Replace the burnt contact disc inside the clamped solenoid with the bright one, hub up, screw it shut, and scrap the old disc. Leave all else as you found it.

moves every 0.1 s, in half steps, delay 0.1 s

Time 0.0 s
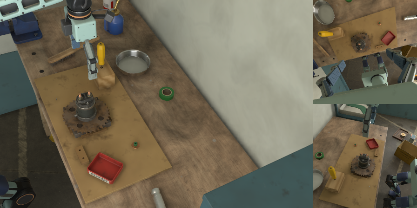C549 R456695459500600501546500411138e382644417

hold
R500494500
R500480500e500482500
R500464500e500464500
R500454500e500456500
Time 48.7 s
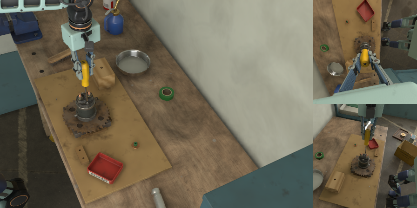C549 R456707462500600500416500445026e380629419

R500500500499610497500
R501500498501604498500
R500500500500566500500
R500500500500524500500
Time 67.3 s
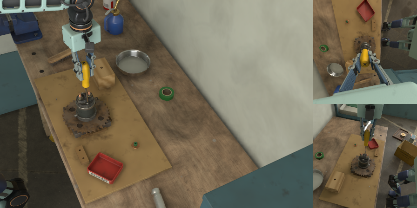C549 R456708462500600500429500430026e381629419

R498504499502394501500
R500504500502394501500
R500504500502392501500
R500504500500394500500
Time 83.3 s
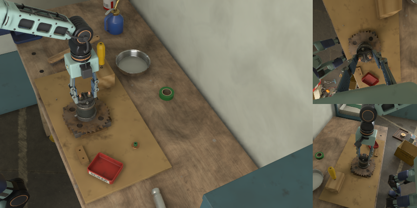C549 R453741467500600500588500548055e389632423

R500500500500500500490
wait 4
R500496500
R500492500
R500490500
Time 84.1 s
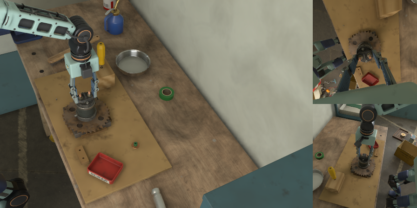C549 R453741467500600500588500548055e389632423

R500492500
hold
R500498500
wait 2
R500480500
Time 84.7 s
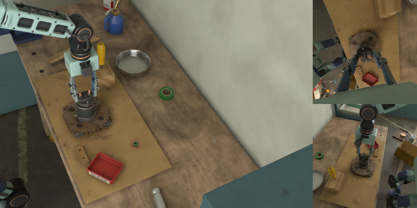C549 R453739467500600500588500548055e388632422

R501462496
R512460481
R526472461
R542486437
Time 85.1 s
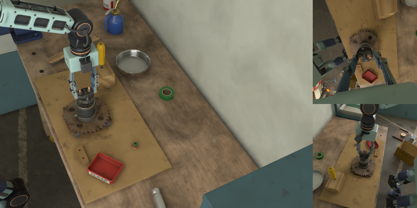C549 R454733466501600500588500548055e386631421

R553498420
R555518414e524506499
R553540422
R541568439
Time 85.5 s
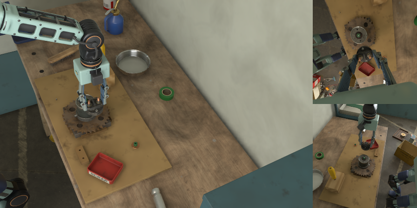C549 R465733450500600500588500548055e390632418

R528590455
R513598477
R504594491
R501572498
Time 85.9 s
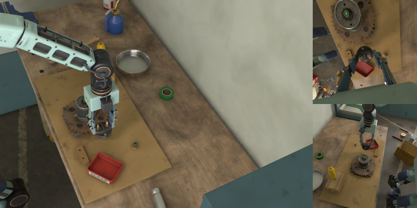C549 R471751440500600500588500548055e400636420

R499550502
R499530502
R500520500
R500514500
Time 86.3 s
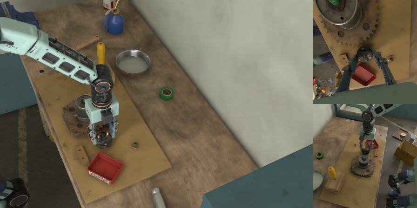C549 R471763440500600500588500548055e405639423

R500512500
hold
hold
R498502499500500500513
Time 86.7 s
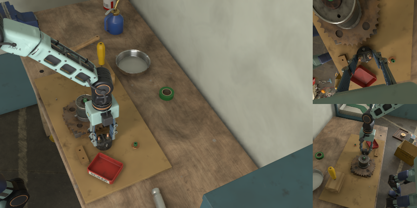C549 R472766440500600500588500548055e406640423

hold
R500502500
hold
hold
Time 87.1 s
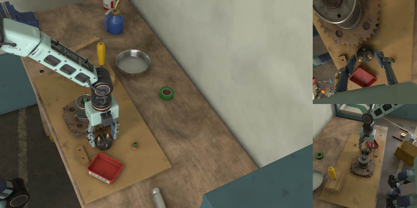C549 R471766440500600500588500548068e406640423

hold
R500478500
R500454500
R499428504
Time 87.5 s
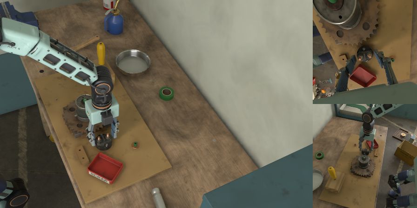C549 R471763440500600500588500548068e406639423

R493412512
R479412531
R466424553
R454444572
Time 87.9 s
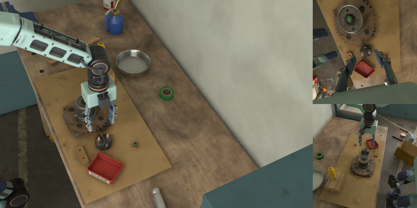C549 R468745444501600500588499548068e396634420

R446464582
R447482580
R452494573
R466510553
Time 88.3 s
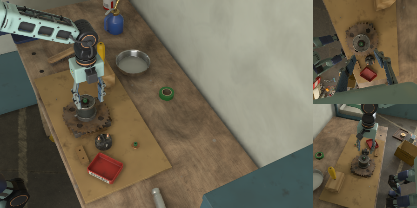C549 R457738461501600500588500548068e389632421

R481524531
R492530514
R497528503
R500516500
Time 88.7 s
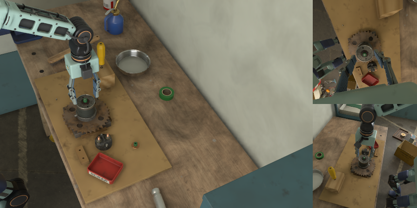C549 R453743467500600500588500548068e389632424

R501506498
hold
hold
R500498500500500500460
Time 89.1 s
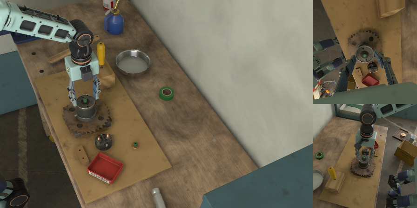C549 R453744467500600500588500548068e390633424

R500498500500500500460
R500500500500500500460
R500500500500500500460
R500500500500500500460
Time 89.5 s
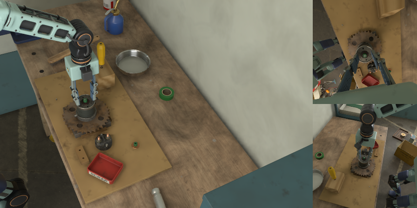C549 R453744467500600500588500548040e389633424

R500500500500500500467
hold
hold
hold
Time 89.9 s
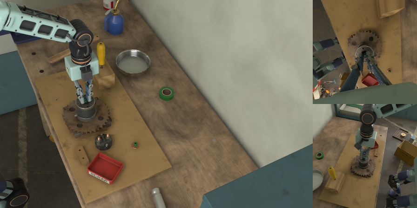C549 R453744467500600500588500548012e389633424

hold
R500480500
R504462500
R523460492
R545472484
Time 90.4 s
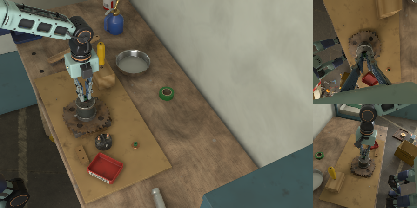C549 R453740467500600500588500548012e388632423

R571490474
R591504467e552524521
R601516463
R598528464
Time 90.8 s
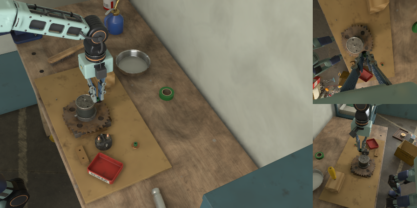C549 R468737462500600500588501548012e396635425

R589548466
R576570472
R553588480
R532598489
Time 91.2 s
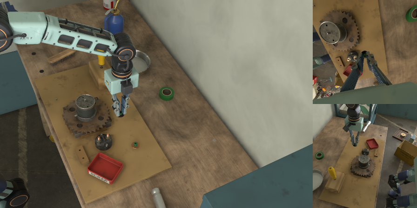C549 R487747455499600500588501548012e411644428

R514586497
R502568501
R498544499
R498526499
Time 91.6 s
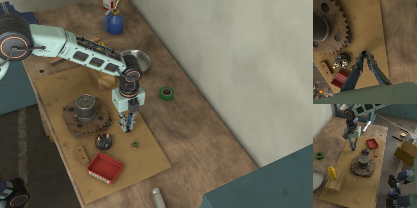C549 R492765453500600500588500548012e420651430

R498512499
hold
R500502500
hold
R500502500500500500518
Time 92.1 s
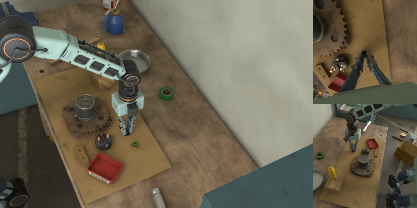C549 R491768453500600500588500548012e421652431

hold
hold
hold
hold
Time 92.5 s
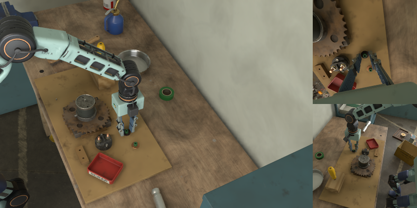C549 R491769453500600500588500548030e421653431

hold
R500482500
R503464497
R511456483
R521464468
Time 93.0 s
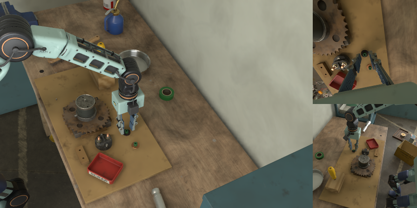C549 R492765453500600500588500548030e419651430

R534478453
R537492446e519512484
R531500454
R521500469
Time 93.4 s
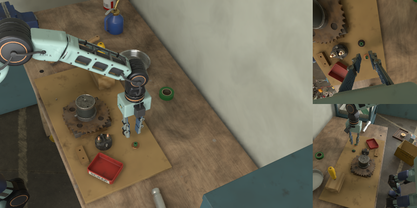C549 R498760444500600500588500548030e421651426

R510500487500500500500
hold
R500500500
hold
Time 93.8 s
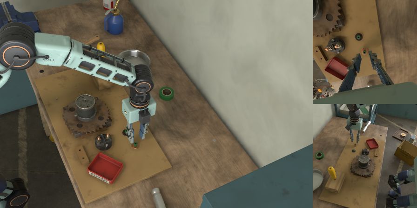C549 R501760440500600500588500548030e423653424

R500504500
R497520501
R497538501
R498544499
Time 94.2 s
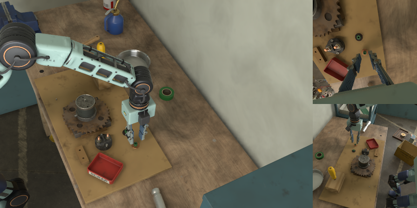C549 R500762440500600500588500548030e424653425

R498538499
R500520500
hold
R500500500
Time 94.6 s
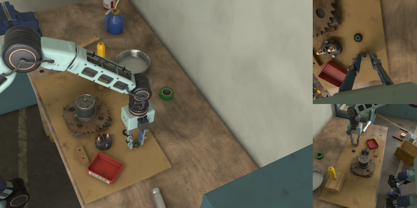C549 R500769440500600500588500548030e426655425

hold
R500500500500500500470
hold
hold
hold
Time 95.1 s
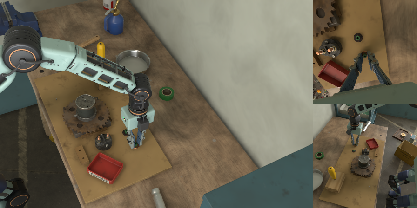C549 R500769440500600500588500548013e426655425

hold
hold
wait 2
R500480500
R499456502
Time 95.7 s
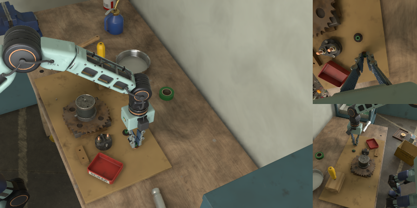C549 R500769440500600500588500548012e426655425

R488432508
R474420518
R452420528
R436430537
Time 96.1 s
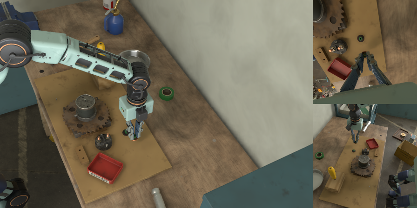C549 R498756441501600500588499548012e420649424

R427442544
R421452546
R416462548
R414468550
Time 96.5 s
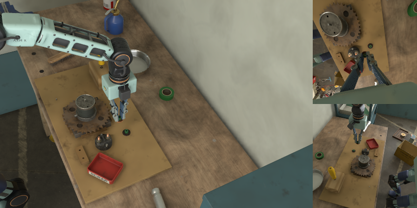C549 R482742450501600500588499548012e405639424

R411472551
R413476551
R421486548
R435496539
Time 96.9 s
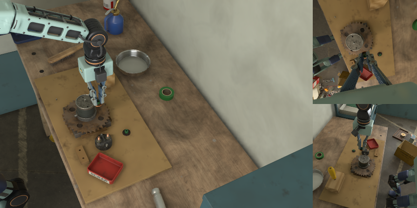C549 R463736461501600500588499548012e392633422

R458510524
R480518512
R494514504
hold
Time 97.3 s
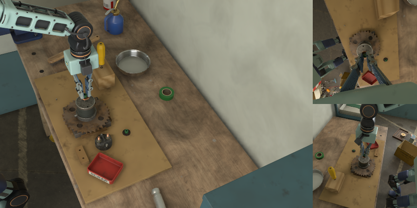C549 R453738467500600500588500548012e387632422

hold
R501502498
R503506499
R503510499
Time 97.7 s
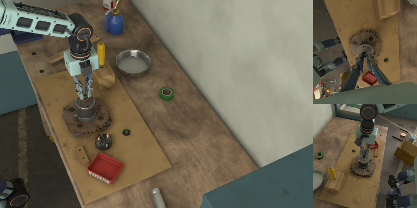C549 R453739467500600500588500548012e388632422

R500510500
R498510499
R498510499
R500512500
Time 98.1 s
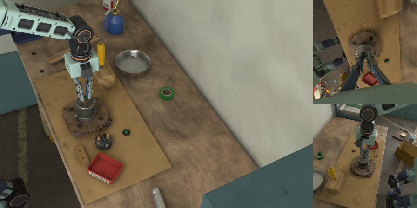C549 R453741467500600500588500548012e388632423

R502512501
R503512499
R501510498
R501510498
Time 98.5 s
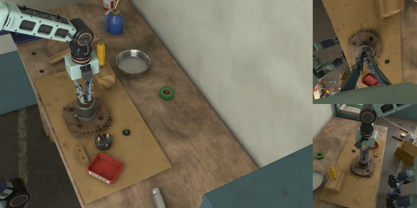C549 R453743467500600500588500548012e389633423

hold
R501502498
hold
hold
R501500498500500500518
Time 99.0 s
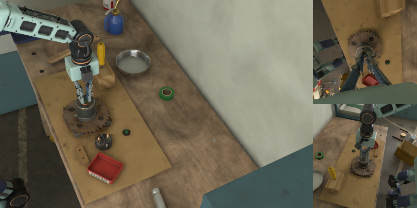C549 R453744467500600500588500548012e390633424

hold
hold
hold
hold
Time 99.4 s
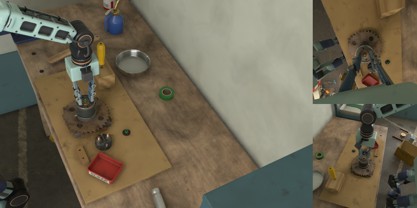C549 R453744467500600500588500548030e390633424

hold
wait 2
R500480500500500500540
R501464498
R510464485
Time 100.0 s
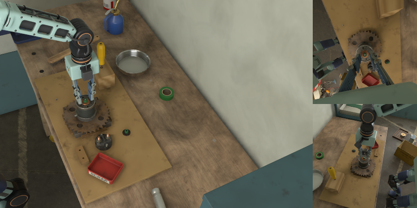C549 R453742467500600500588500548035e389632423

R524478467
R541494441
R553510422
R557526415e529508498
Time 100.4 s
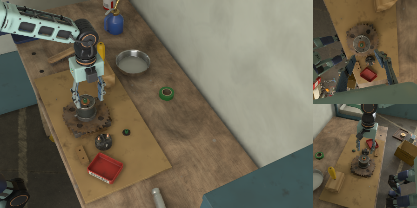C549 R459738458500600500588500548070e389632420

R556540419
R542556437
R531568454
R516560476
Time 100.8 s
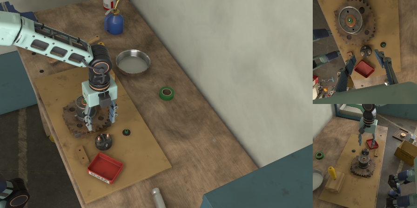C549 R470748442499600501588500548070e397634420

R506542491
R500520500
hold
hold
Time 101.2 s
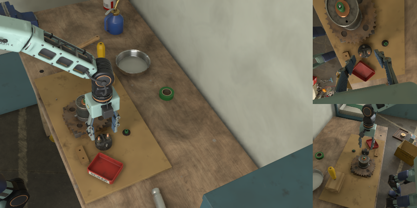C549 R472756440500600500588500548070e402637421

hold
R500512500
R500526500
R500536500499502502500
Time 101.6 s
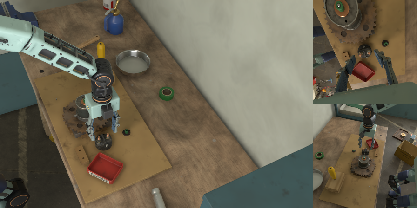C549 R472757440500600500588500548070e402637421

R500538500
R498532499500500500500
R498522499
hold
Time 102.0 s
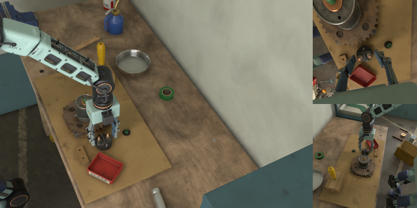C549 R472765440499600500588501547070e406640423

hold
hold
R500500500500500500460
R502500501500500500460
R502500501500500500460
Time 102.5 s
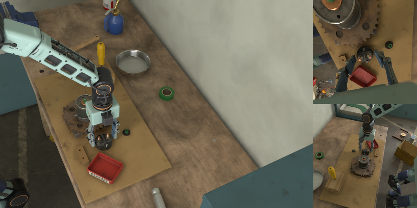C549 R471765440499600500588501547070e407640423

R500500500500500500460
R500500500500500500490
R500500500500500500490
R500500500500500500490
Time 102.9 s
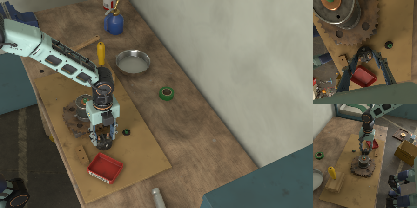C549 R472765440499600500588501547055e407640423

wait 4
R500482500
R500460500
R497434501
R496416505
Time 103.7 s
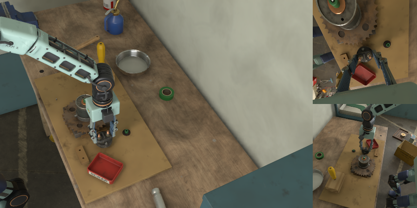C549 R472760440500600500588500547055e405639422

R493406512
R487406521500502500500
R475416535
R465428551
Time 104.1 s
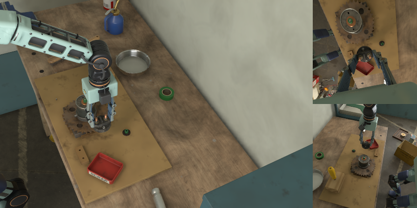C549 R469740443500600500588500547055e395634419

R456450567
R448474576
R448496576
R452508567
